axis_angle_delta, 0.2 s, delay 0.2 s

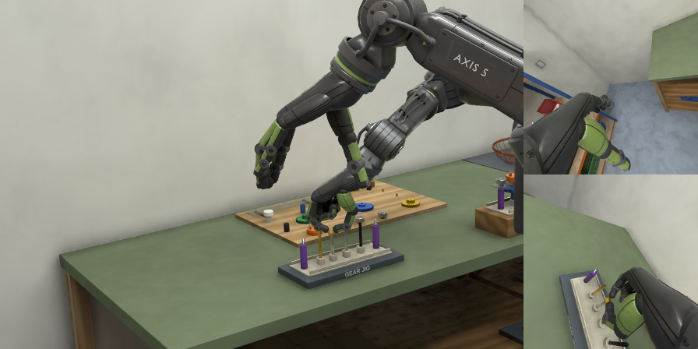R 473 -134 927, 4 1 -100, 100 3 4, 2, tips 17 34 107, 19 56 108, 7 44 65, -10 42 58, -22 42 53. L 312 476 1224, 0 0 -100, -100 0 0, 96, tips 15 12 123, 21 -106 124, 4 -106 125, -13 -107 122, -28 -104 102. Base. Camera 6 1472 1517, 34 -90 -26, -94 -34 -6

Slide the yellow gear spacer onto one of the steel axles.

right position: 0.0 0.0 0.4; gripper: 0.1; thumb: 0.1 0.4 -0.2; index: 0.0 -0.4 -0.3; middle: 0.0 0.0 0.0; ring: 0.0 0.0 0.0; little: 0.0 0.0 0.0
left position: 0.0 0.0 0.0; rotation: 0.64 -0.74 0.20 0.1
base: 0.0 0.0 0.0
